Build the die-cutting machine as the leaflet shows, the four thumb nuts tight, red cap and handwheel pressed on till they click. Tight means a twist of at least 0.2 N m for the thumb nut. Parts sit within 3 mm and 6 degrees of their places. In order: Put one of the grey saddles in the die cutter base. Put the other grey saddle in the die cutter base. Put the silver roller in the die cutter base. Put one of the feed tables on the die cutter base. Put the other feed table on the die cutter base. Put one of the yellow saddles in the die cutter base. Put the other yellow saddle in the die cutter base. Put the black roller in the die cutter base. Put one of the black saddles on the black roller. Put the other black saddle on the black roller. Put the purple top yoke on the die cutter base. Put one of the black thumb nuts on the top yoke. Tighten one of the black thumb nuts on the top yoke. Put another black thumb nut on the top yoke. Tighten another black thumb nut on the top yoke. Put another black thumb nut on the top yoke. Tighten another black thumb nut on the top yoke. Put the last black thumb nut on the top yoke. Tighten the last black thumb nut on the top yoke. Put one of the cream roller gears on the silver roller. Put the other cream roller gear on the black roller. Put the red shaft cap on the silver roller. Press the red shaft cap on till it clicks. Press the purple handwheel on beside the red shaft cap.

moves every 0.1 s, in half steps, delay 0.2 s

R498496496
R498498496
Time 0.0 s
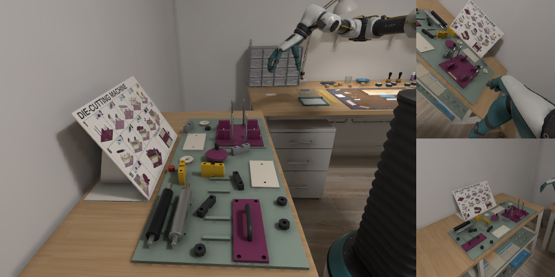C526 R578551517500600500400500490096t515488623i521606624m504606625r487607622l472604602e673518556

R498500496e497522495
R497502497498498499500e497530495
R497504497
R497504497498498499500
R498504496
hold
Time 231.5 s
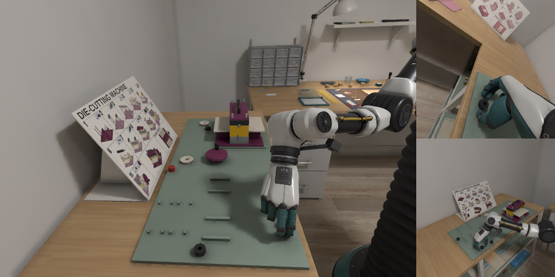C526 R538607357500600500470500405034t516522624i524571625m506571625r490540566l478540559e617561409

Rt500503500i500496500m500495500
Rt500505500i500496500m500495500
Rt500505500i500496500m500495500
Rt500505500i500496500m500495500
Rt500499500i500496500m501500500
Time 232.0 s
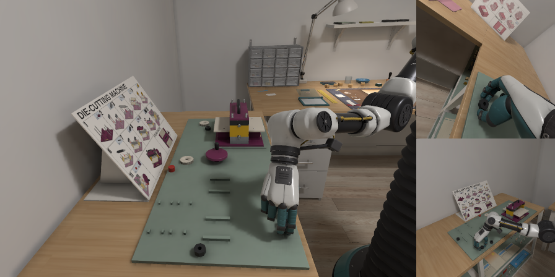C526 R538607357500600500470500405022t515526625i524564625m506563625r490540566l478540560e617561409

Ri500495500
Ri500497500m500501499
Rt501511498i499498499m499494498r500500499l501500499
Rt501519495i498496498m499491497r500500497l501500497
R502496501t501514497i499498499m500494499
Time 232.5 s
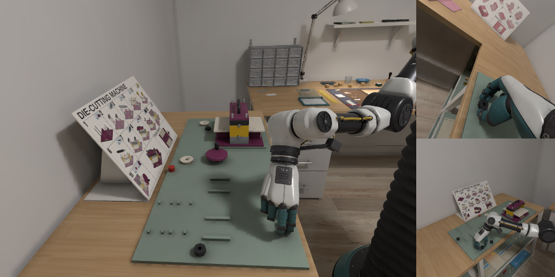C526 R538607357500600500470500405021t515525625i524560626m506562625r490540566l478540559e617561408

R502486501t501513497i499495499m500494498r500500497l501500497
R502474504t501515496i499493498m500492497r500500497
R498458519500504500500t501515496i499492497m500490496r500500497l500500498
R494448539500508500500t501516496r500500497l500500498
R490450567500512500500t501517495r500500497l500500498
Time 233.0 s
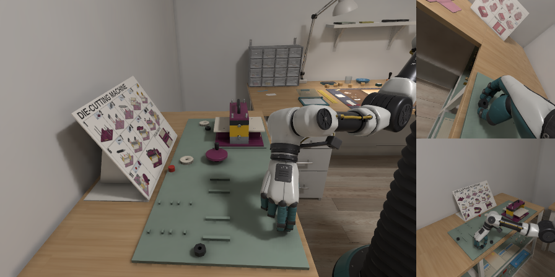C526 R538604358500600500470500405017t515529624i524561626m506562626r490540561l479540555e617561409

R487458587500516500500t501518494m499490495l500501498
R484462600500518500500t501520493i498492497m499489495r500501498l500501498
R483464601501518498500t501522493i498490497m499488495
R482466606501518498500m500489495l500501499
R482464606500518500500t501521493r499501499l500501499
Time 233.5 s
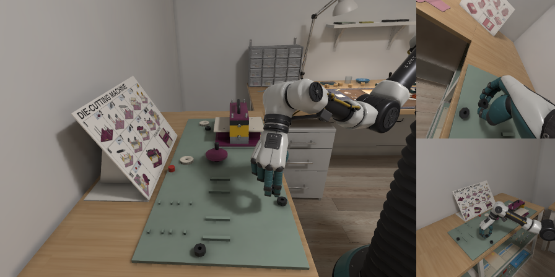C526 R534593378500600500457500410016t515529624i524560625m506561625r491540558l479541552e615566423

R483466604500518500500
R483466604500518500500
R483466604500518500500r500502499
R482464606500520500500
R480464605500520500500
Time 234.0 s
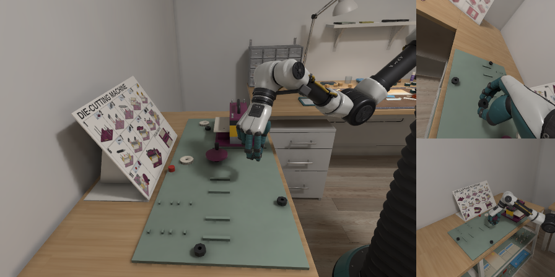C526 R528584407500600500443500418016t515529624i524560625m506561625r490541557l478542551e611567446

R482466606501518498500
R483466604501518498500
R483464604500520500500
R482464606500520500500
R483466604500518500500
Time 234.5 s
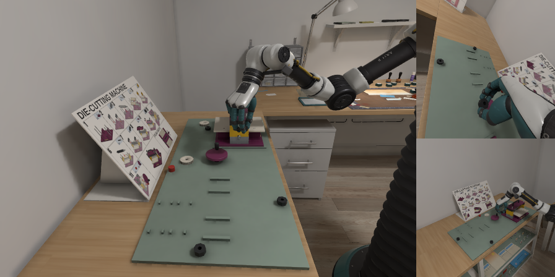C526 R523576435501600500429501429016t515529624i524560625m506561625r490543556l478542551e609559468

R486472591500516500500
R490480574502514501500
R494488546502508501500
R497494523502504501500
hold
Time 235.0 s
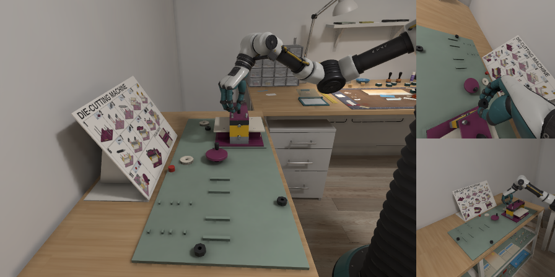C526 R518570459501600500419500441016t515529624i524560625m506561625r490543556l478542551e610551482

hold
hold
R504496501
Rm499488494
hold
R503496497
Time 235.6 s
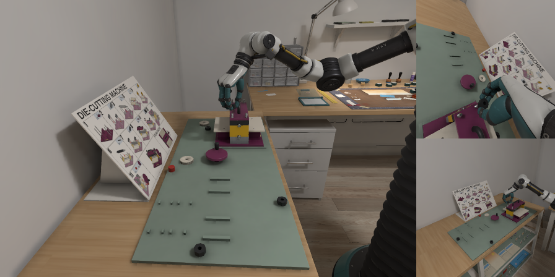C526 R517570461500600500419500442016t515529624i524560625m506561625r490543556l478542551e610550483

hold
hold
hold
R504502498497498500500
R504510498
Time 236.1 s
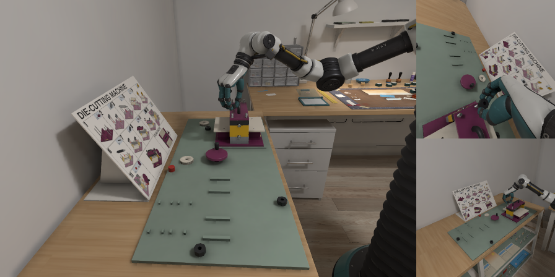C526 R517570461500600500419500441016t515529624i524560625m505560625r490543556l478542551e610551482

R501514498499498502500
R501514498499498502500
R503512497499498502500
R504508498
R504504498
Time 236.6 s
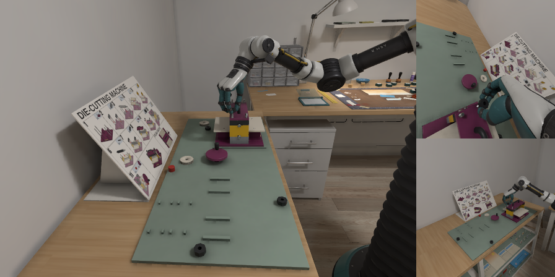C526 R517574461500600499420499440016t515529624i524560625m505560625r490543556l478542551e611552483

R503504500
R501502498
Rt500521493i498490496
hold
hold
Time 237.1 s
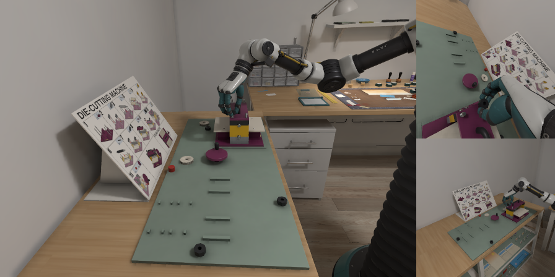C526 R517575461500600499420499440016t515529624i524560625m505560625r490543556l478542551e611552483

R504498498
R503502500
R503504500
R504504498500504500500
R504500498500528500500
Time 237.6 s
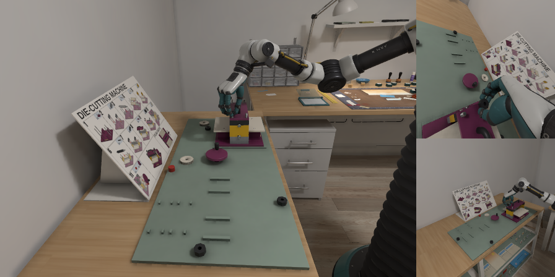C526 R517576461500600499420499440016t514529624i524559625m505560625r490543556l478542551e611553483

R501498498500556500500
R501498498498568499500
R503498500498572499500
R504498498501572498500
R504498498501566498500t504521494i498491497
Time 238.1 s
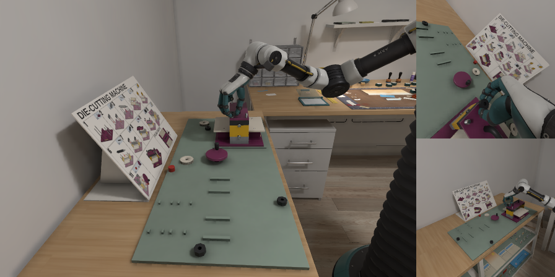C526 R517577461499600498402499482016t513529624i524559625m505561625r490543556l478542551e614559480

R504498498501544498500
R504496498500518500500
hold
hold
Rt503516496i498493498m500490496
